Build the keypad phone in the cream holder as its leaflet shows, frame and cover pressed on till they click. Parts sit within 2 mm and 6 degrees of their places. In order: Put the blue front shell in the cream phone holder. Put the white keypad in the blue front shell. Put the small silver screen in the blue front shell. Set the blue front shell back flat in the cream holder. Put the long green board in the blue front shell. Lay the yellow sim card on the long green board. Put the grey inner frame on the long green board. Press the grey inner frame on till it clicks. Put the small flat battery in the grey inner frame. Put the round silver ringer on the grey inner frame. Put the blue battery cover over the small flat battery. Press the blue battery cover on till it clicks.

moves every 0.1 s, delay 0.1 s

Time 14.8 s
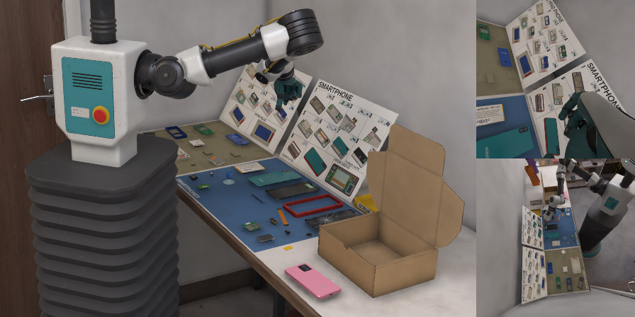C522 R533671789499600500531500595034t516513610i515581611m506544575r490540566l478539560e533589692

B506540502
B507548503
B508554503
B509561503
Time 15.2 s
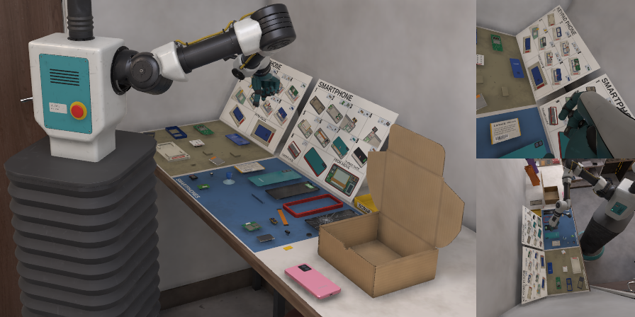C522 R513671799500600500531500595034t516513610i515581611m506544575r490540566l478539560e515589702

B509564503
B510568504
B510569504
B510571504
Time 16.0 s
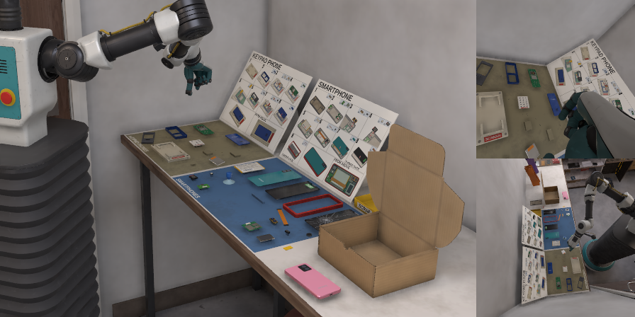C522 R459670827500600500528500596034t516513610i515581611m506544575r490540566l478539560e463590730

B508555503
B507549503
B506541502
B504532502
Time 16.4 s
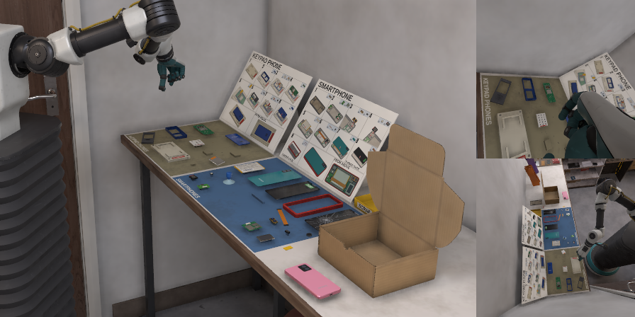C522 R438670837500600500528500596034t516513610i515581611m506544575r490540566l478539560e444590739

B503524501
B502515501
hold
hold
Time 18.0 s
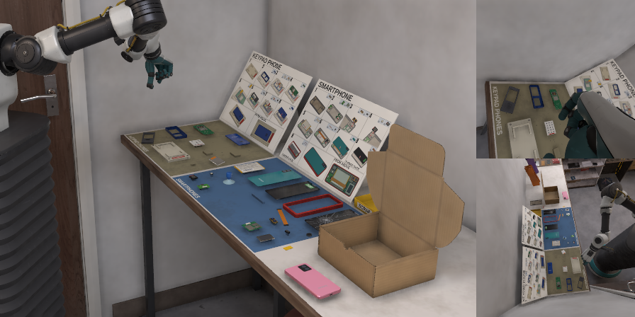C522 R432670840500600500527500596034t516513610i515581611m506544575r490540566l478539560e438589742

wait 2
R500498501501500500500
R502497502502501500500
R506495504503502500500
R510493505505503501500
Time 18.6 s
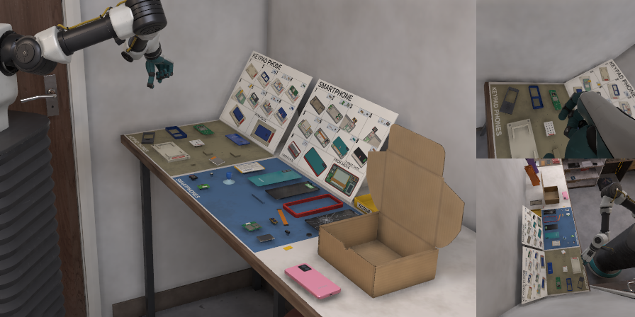C522 R433670841500600502528499596034t516513610i515581611m506544575r490540566l478539560e438590742

R513492506506504501500
R516491506507505501500
R519490506509505501500
R522489506510506502500
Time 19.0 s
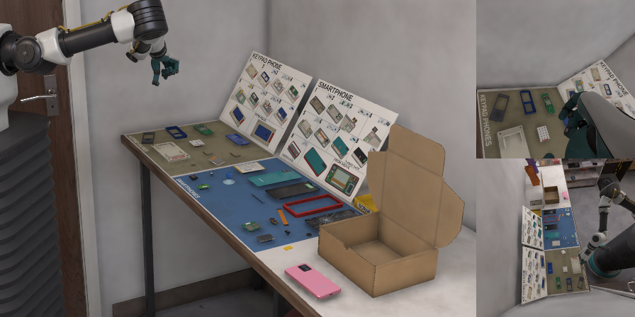C522 R440666844498599512534490593034t516513610i515581611m506544575r490540566l478539560e440596738

R525489505511507502500
R528490505511509503500
R531491504512510503500
R533492503513510503500
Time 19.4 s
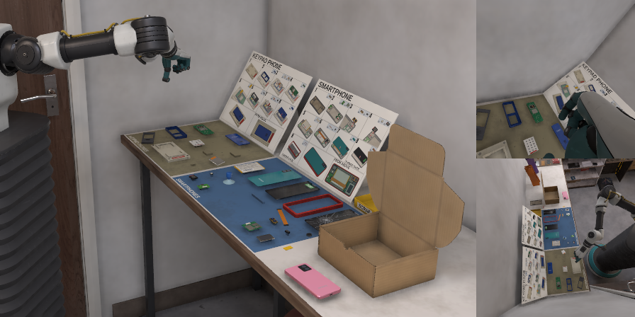C522 R449663846496597524543479588034t516513610i515581611m506544575r490540566l478539560e442607732

R534494501513510503500
R535498499513511504500
R535501498513512504500
R534506497513513505500e494554493
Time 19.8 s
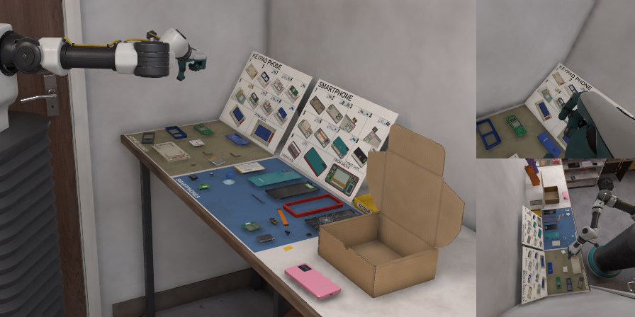C522 R465662847496590543558467574034t516513610i515581611m506544575r490540566l478539560e442624727

R533510496513513505500e493556497
R531516496512513506500
R528520497511513506500
R524526498510512506500
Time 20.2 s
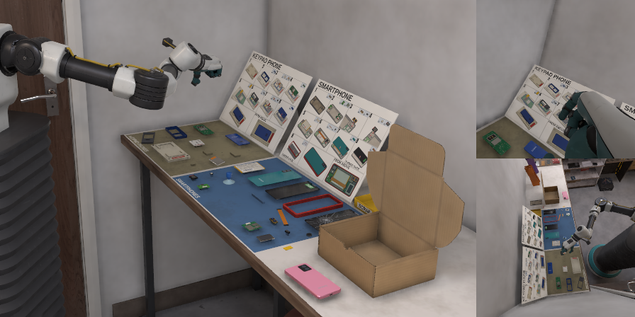C522 R477666846497583556571462559034t516513610i515581611m506544575r490540566l478539560e438645727

R520530499510512506500
R516532501508512505500
R511535503506511504500
R505536507504510502500
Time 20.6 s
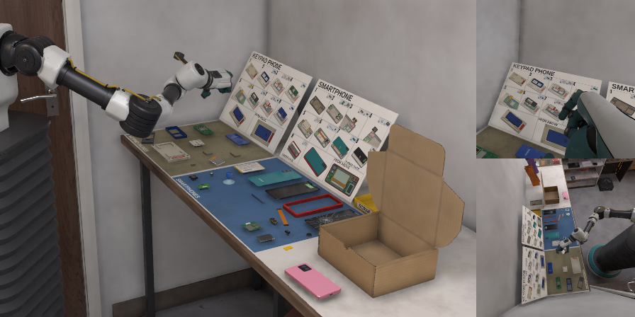C522 R485678846501575566582462542034t516513610i515581611m506544575r490540566l478539560e430665732

R500537510502509500500
R494537514500508500500
R489537517499507500500
R483536520499506501500
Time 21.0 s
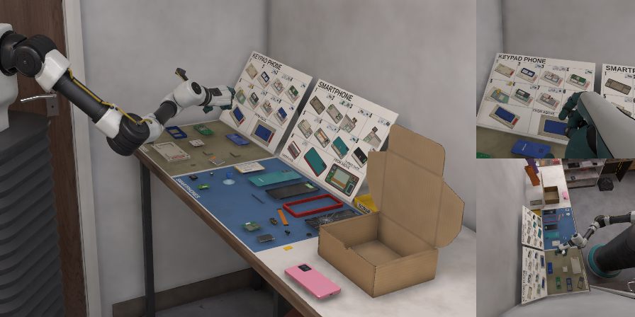C522 R485693851507574567587463532034t516513610i515581611m506544575r490540566l478539560e418680743

R478534522498505501500
R473532525498504501500
R470529527497503501500
R467525528497501501500
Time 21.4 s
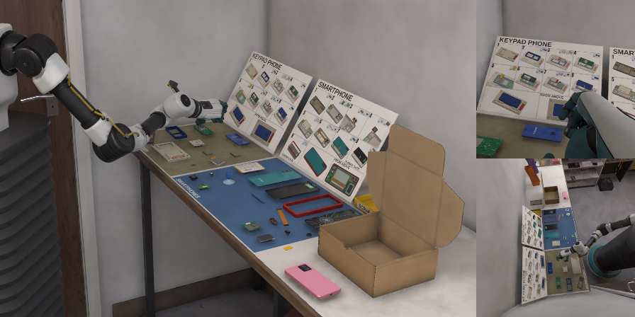C522 R476707860510576564589465527034t516513610i515581611m506544575r490540566l478539560e405689756

R466521528497500501500
R465518528
R465515526498499500500
R466511525497499500500
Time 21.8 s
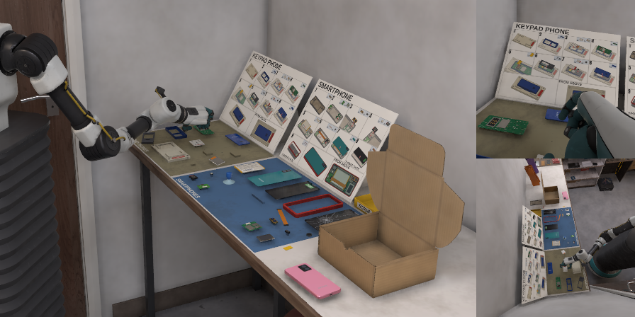C522 R462717872509579561590467529034t516513610i515581611m506544575r490540566l478539560e394693766

R468509523497498500500
R470506521
R474505517499498501500
R478502514499499501500
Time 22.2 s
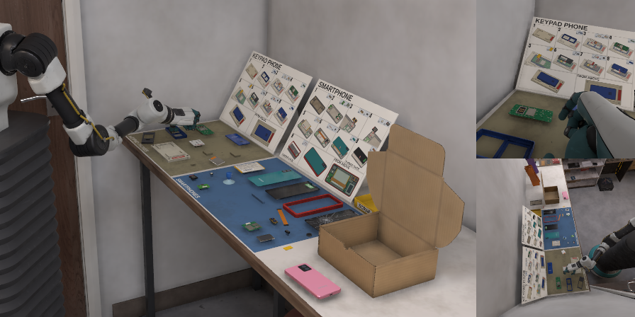C522 R450720880508580559589468532034t516513610i515581611m506544575r490540566l478539560e385693774

R483501511499499500500
R488500507499499500500
R493499504
hold
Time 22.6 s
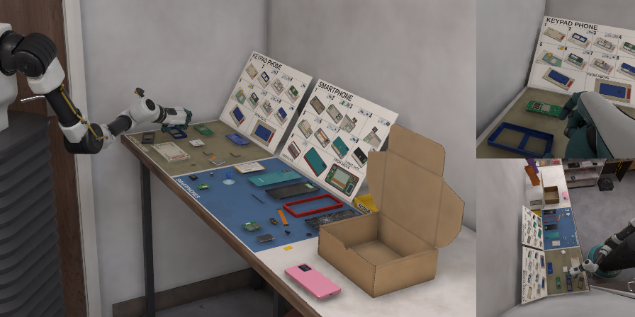C522 R445721883507581558589469533034t516513610i515581611m506544575r490540566l478539560e382693776

hold
R499498499
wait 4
R499498498
hold
R499497499
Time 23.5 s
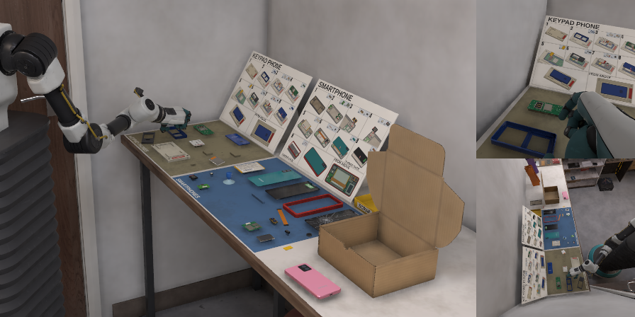C522 R445721883507581558589469533034t516513610i515581611m506544575r490540566l478539560e382693776

hold
hold
R499502509496499504500
R499506519491498508500
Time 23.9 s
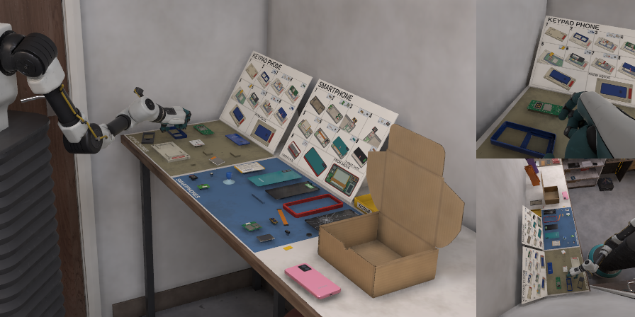C522 R445721883506582558589469533034t516513610i515581611m506544575r490540566l478539560e382692778

R498508527487497512500
R498510528486496513500
R498508527487496512500
R498506521489497510500
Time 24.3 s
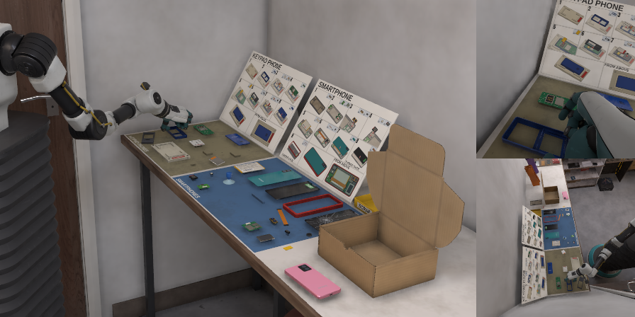C522 R444726893491590543591490541034t516513610i515581611m506544575r490540566l478539560e386680795

R498502512493498506500
hold
hold
hold
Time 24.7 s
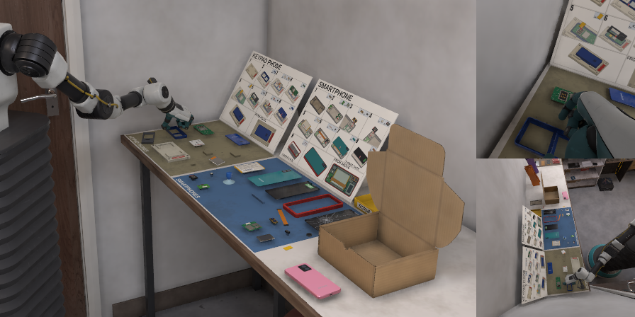C522 R444728897483592535590500543034t516513610i515581611m506544575r490540566l478539560e387673801

R499497499
R498500499
R497504498500501500500
R496508498
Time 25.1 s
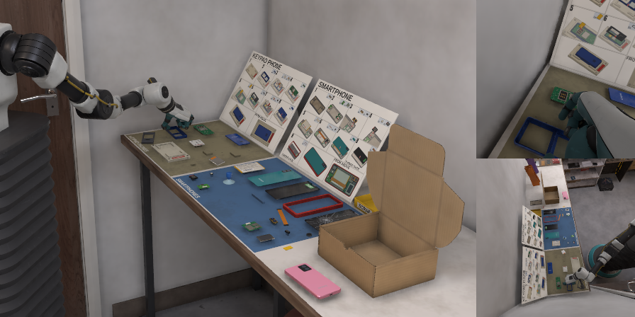C522 R444728897483592535590500543034t516513610i515581611m506544575r490540566l478539560e387674801

R497509498
R498507499
R499502499
hold
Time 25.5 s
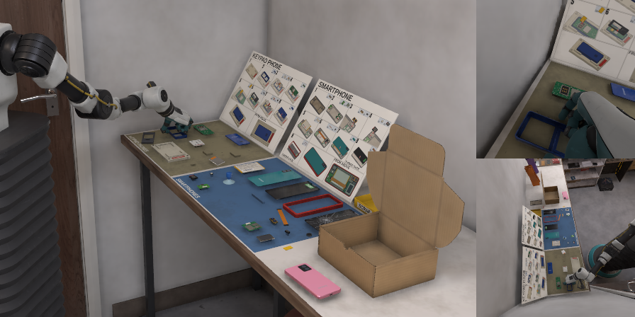C522 R443732897484592535590500543034t516513610i515581611m506544575r490540566l478539560e387673801

hold
hold
R500498499
R500499499500499500500
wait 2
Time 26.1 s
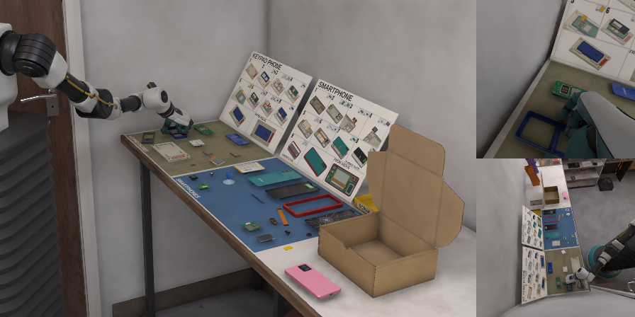C522 R443732897483592535590500543034t516513610i515581611m506544575r490540566l478539560e387673802

hold
Rt501505496i501495497
hold
hold
Rt500505499i500497499
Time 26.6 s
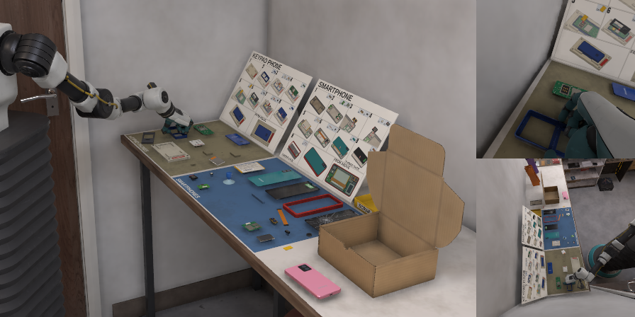C522 R443732897483592535590500543027t517518606i516576608m506544575r490540566l478539560e387673802

Rt499502499m500500499r500500499
Rt500504500i501496499m500500497r500500498l501500498
Rt500504499i501495499r500500497
Rm500500497r500500497l501501497
Rt500505499i500495499m500500497r500500497
